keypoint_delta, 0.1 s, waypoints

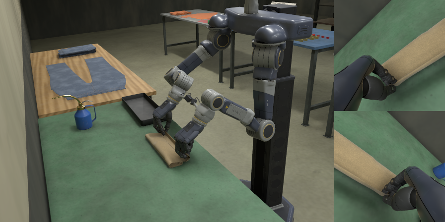R -54 650 1240, 0 100 0, -92 0 -38, 0, tips 15 40 125, 24 53 126, 6 53 125, -10 42 57, -22 41 51. L 30 650 1042, 0 100 0, 92 0 39, 0, tips 14 -39 125, 24 -50 125, 7 -53 125, -10 -43 57, -22 -41 52. Base. Camera 676, -3 41 91, 100 6 0

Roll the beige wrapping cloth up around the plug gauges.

R498494500553500522447500478t500470500i500530499m500531500r500499505l501499506 L498494497554500525446500479t501529500i500466500m499469501r500503507l501503508 B499500500
